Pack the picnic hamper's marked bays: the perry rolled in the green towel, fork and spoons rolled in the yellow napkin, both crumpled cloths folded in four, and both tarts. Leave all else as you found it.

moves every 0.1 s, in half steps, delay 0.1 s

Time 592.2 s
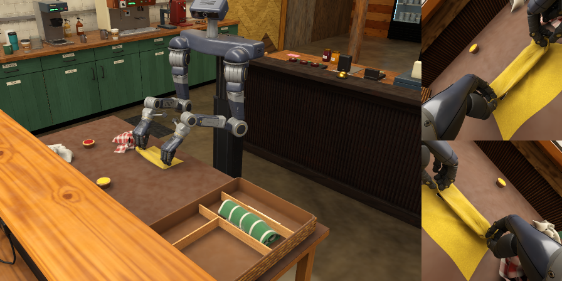C526 R411733704500600500454500411006t517540622i526564625m506557623r490542560l479539555e456708791 L448735669500600500581500558013t516464623i521436625m504435625r486433623l470431611e535708718

R506498506t499487500i498507500m501520500r500500502 L506498506t500509500i500493500r501494499l501494499
R507498504m501512499r500500502l500500502 L506498506i500499500r500496500
R507498504 L506500506
R506498506m500501500r500500502 L506500506
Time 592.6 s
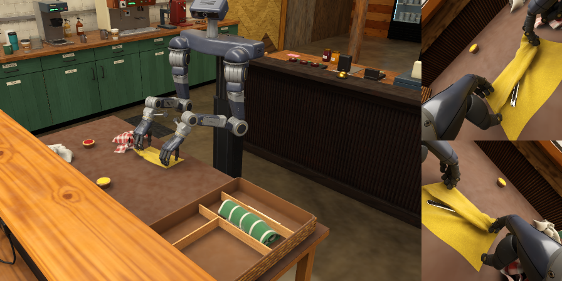C526 R412733705500600500454500411058t515513624i524581625m507590624r490541564l478539559e456708793 L450735670500600500581500558053t515487624i521419625m504420625r487419622l472418609e536708720

R507498508t500501500m500492501 L506496506
R509490510m499490501r500499501 L511486507
R510480512r500499501 L513478509
R510474512m500496500 L515474508
